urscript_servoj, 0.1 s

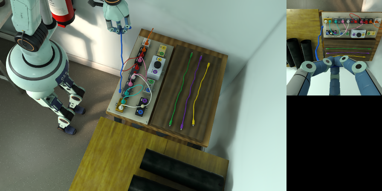R joints 0 3 67 0 96 -60, 437 2 1398, 14 1 -99, 49 87 8, 0, tips 0 -5 147, 5 3 147, -6 5 148. Torso joints 309. Base. Camera 668 -609 2196, -7 43 -90, 95 31 8
servoj([-0.0004, 0.0489, 1.1726, 0.0070, 1.6838, -1.0455])
rq_move(255)
set_thumb([0.000, -0.005, 0.147])
set_index([0.005, 0.003, 0.147])
set_middle([-0.006, 0.005, 0.148])
set_torso([0.309])
set_base([0.000, 0.000, 0.0000])

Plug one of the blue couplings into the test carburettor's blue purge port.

servoj([-0.0009, 0.0474, 1.1739, 0.0064, 1.6834, -1.0452])
rq_move(202)
set_thumb([0.000, 0.017, 0.132])
set_index([-0.022, -0.013, 0.124])
set_middle([0.023, -0.013, 0.123])
set_base([0.003, 0.003, 0.0019])
